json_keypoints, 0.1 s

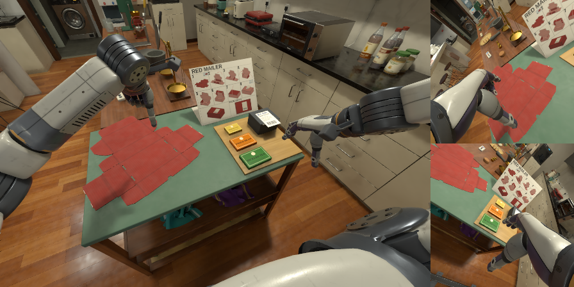R 337 -397 1043, 0 0 -100, 100 0 0, 96, tips 15 -12 123, 21 106 124, 4 106 125, -13 107 122, -28 104 102. L 624 -28 1091, 0 0 -100, -100 0 0, 71, tips 15 12 123, 15 -104 124, 6 -44 77, -10 -40 70, -22 -39 61. Base. Camera 123 -33 1422, 63 -28 -72, -40 -91 0
{"right": {"points": [337.0, -397.0, 1162.8, 279.0, -397.0, 1042.8, 395.0, -397.0, 1042.8], "thumb": [15.0, -12.0, 123.1], "index": [21.1, 105.6, 124.2], "middle": [3.9, 106.3, 125.3], "ring": [-12.5, 106.7, 121.6], "little": [-28.1, 104.3, 102.2]}, "left": {"points": [624.4, -27.6, 1210.9, 578.7, -27.6, 1090.9, 669.9, -27.5, 1090.8], "thumb": [15.2, 12.3, 123.0], "index": [15.2, -103.7, 124.4], "middle": [5.9, -44.1, 77.1], "ring": [-9.9, -39.7, 70.2], "little": [-21.9, -38.7, 61.3]}, "base": [0.0, 0.0, 0.000]}

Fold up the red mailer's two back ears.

{"right": {"points": [337.0, -396.8, 1162.8, 279.0, -396.8, 1042.8, 395.0, -396.8, 1042.8], "index": [20.1, 105.6, 124.3], "middle": [3.9, 102.3, 125.3]}, "left": {"points": [624.4, -27.4, 1210.8, 578.7, -27.5, 1090.8, 670.0, -27.4, 1090.8], "thumb": [15.1, 12.0, 123.1], "index": [15.0, -105.7, 124.2], "middle": [6.1, -44.0, 74.4], "ring": [-10.0, -40.2, 66.1], "little": [-20.9, -39.3, 59.7]}, "base": [0.0, 0.1, 0.000]}
